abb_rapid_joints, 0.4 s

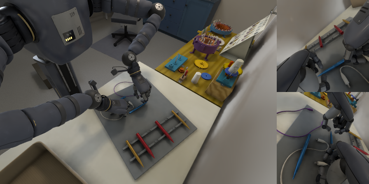R joints 88 46 -127 125 28 -33 64, 398 -93 9, -4 5 -100, 66 75 1, 10, tips 17 30 106, 18 65 107, 6 43 75, -10 40 66, -22 39 59. L joints 83 30 -117 119 15 -59 98, 467 10 37, 14 -12 -98, -90 40 -18, 8, tips 18 -30 106, 18 -63 108, 6 -44 74, -10 -40 66, -22 -39 59. Torso joints 682. Base. Camera 607 -390 603, -24 60 -76, 89 44 7
T_ROB_R: MoveAbsJ [88.3,46.4,-126.8,124.7,27.9,-32.7,64.4], vmax, fine, tool0;
T_ROB_R: g_MoveTo 9.6;
T_ROB_R: Set_thumb [17.4,29.5,106.4];
T_ROB_R: Set_index [18.0,65.0,107.4];
T_ROB_R: Set_middle [6.1,43.4,74.7];
T_ROB_R: Set_ring [-10.1,40.3,66.1];
T_ROB_R: Set_little [-21.6,38.6,59.1];
T_ROB_L: MoveAbsJ [83.0,29.6,-117.2,119.5,15.3,-59.1,97.8], vmax, fine, tool0;
T_ROB_L: g_MoveTo 7.8;
T_ROB_L: Set_thumb [17.8,-30.4,106.1];
T_ROB_L: Set_index [17.9,-62.8,107.8];
T_ROB_L: Set_middle [6.4,-43.5,74.5];
T_ROB_L: Set_ring [-9.9,-40.0,65.8];
T_ROB_L: Set_little [-21.6,-39.1,59.4];
Set_torso [681.6];
Set_base [0.0,0.0,0.0];

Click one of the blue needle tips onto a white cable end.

T_ROB_R: MoveAbsJ [86.7,45.7,-126.3,123.1,28.3,-32.0,63.9], vmax, fine, tool0;
T_ROB_R: g_MoveTo 9.8;
T_ROB_R: Set_thumb [17.1,29.9,106.0];
T_ROB_R: Set_index [18.0,65.0,107.3];
T_ROB_R: Set_middle [6.0,44.2,74.3];
T_ROB_R: Set_ring [-10.1,40.4,66.6];
T_ROB_R: Set_little [-21.4,38.6,59.1];
T_ROB_L: MoveAbsJ [83.1,29.6,-117.1,119.5,15.5,-59.1,97.7], vmax, fine, tool0;
T_ROB_L: g_MoveTo 8.3;
T_ROB_L: Set_thumb [17.9,-30.2,106.2];
T_ROB_L: Set_index [17.9,-62.5,107.8];
T_ROB_L: Set_middle [6.3,-43.5,74.6];
T_ROB_L: Set_little [-21.2,-39.1,59.2];
